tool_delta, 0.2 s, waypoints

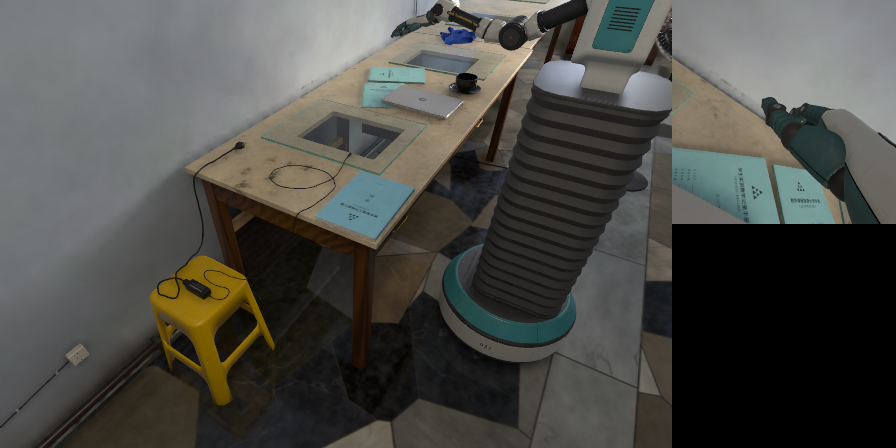R 302 534 1849, -25 95 17, -79 -30 54, 18, tips 68 88 86, 31 117 117, 5 124 124, -19 116 119, -43 98 102. Base. Camera 1579, -1 65 76, 100 2 0

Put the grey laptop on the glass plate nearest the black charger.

R501502502500500500499t500500500i500500500m500500500r500500500l500500500 B499500498
